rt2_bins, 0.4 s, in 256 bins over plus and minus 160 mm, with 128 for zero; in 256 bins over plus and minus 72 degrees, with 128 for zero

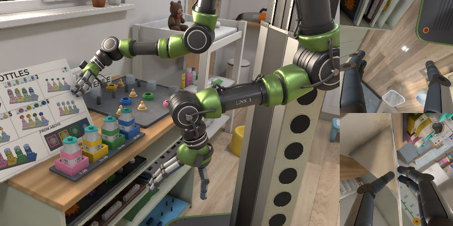R 557 -243 155, 45 80 -41, -61 60 51, 6, tips 0 -13 145, 12 11 147, -12 11 147. L 258 219 48, 30 0 -95, -95 0 -30, 126, tips 0 75 145, 12 -74 147, -12 -74 147. Base. Camera 429 911 592, -18 -89 -41, -98 17 5

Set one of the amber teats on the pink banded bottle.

0 128 128 128 128 128 128 255 128 135 125 128 122 126 128 122 126 128 128 128 128 128 128 0 128 128 128 128 128 128 128 128 128 128 128 128
